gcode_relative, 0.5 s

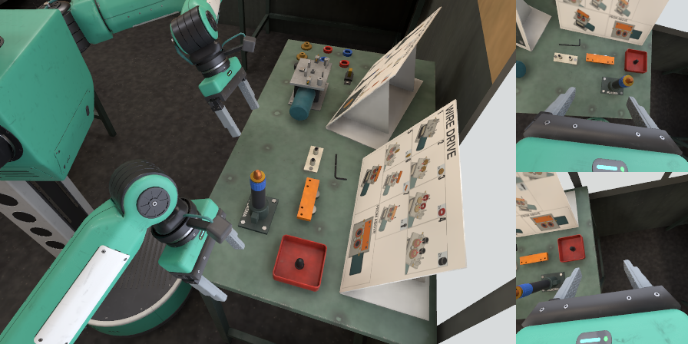R 558 -383 234, 45 -13 -88, -27 -96 0, 81. L 572 -32 250, 44 -25 -87, -35 -93 9, 99. Camera 622 -596 762, -2 62 -78, 100 2 -2

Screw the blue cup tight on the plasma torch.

T1 G91 G1 X0.1 Y0.1 Z0.0
T2 G91 G1 X-0.2 Y2.3 Z0.3 A-0.3 B-0.5 C0.0 S98.8
